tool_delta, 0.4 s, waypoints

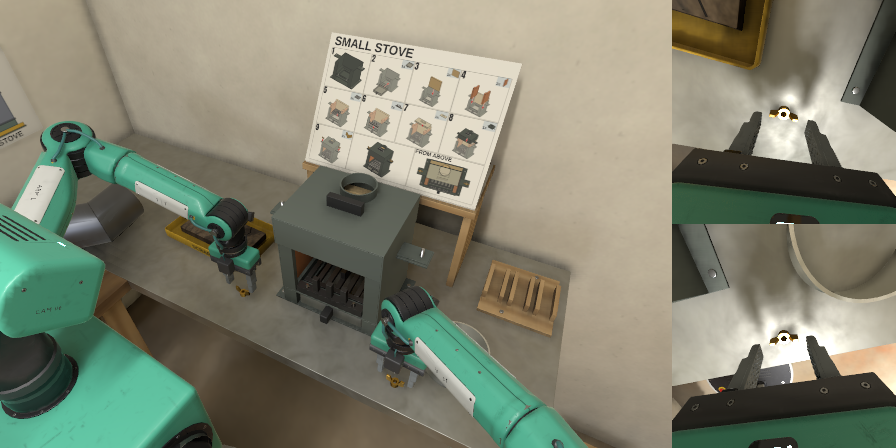R 119 794 425, 0 100 0, 86 0 -51, 56. L -238 794 664, -1 100 0, 90 1 -43, 56. Camera 1581, 0 67 74, 100 1 0

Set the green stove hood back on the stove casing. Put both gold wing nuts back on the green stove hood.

R500501526500500501500 L500500527500500500500
